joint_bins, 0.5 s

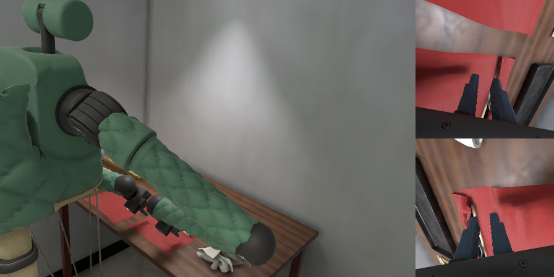R joints 37 59 -94 134 -2 -75 2, 459 -213 58, 58 1 -82, -82 0 -58, 17. L joints 21 30 -78 126 -8 -94 -11, 458 -10 58, 58 0 -82, 82 1 58, 18. Torso joints 856. Base. Camera -443 -1088 957, 71 60 -35, 67 -74 9

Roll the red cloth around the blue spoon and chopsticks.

140 127 129 132 198 122 111 39 124 121 145 131 187 107 119 42 128 128 128 128
